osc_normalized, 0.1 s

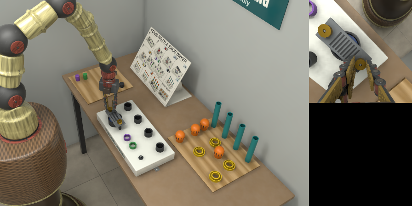R 461 190 869, -1 0 -100, -88 48 1, 24. Base. Camera 229 -1116 2144, 25 68 -69, 95 -31 4

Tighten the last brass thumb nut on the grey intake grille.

[0.000, 0.000, 0.000, 0.000, 0.000, 0.000, 0.48, 0.000, 0.000, 0.000]
